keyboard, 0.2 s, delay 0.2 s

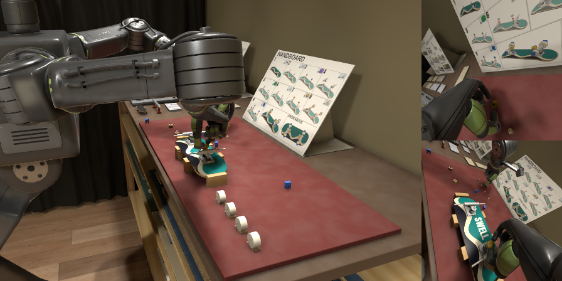R -16 345 840, -1 100 0, 52 1 85, 7, tips 17 32 106, 18 62 107, 6 45 63, -10 42 56, -22 42 51. L 50 392 1187, 0 100 -1, -49 0 -87, 16, tips 17 -25 106, 17 -69 108, 6 -43 74, -10 -40 66, -21 -39 60. Base. Camera 425, 0 36 93, 100 1 0

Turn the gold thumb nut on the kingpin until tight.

R> a1 s1 e24 x7 L> x1
